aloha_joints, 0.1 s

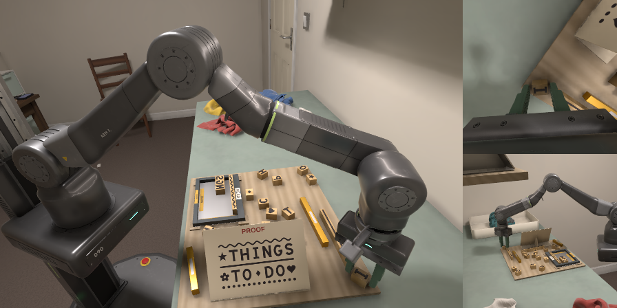R joints -11 68 42 0 69 123, 763 64 37, 0 0 -100, -93 38 0, 36. Torso joints 432. Base. Camera 681 -294 519, -38 76 -53, 92 39 -9
[-0.184, 1.195, 0.739, -0.002, 1.203, 2.144, 0.32, 0.432, 0.000, 0.000, 0.000]

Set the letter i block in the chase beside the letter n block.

[-0.184, 1.199, 0.734, -0.002, 1.205, 2.144, 0.22, 0.432, 0.000, 0.000, 0.000]
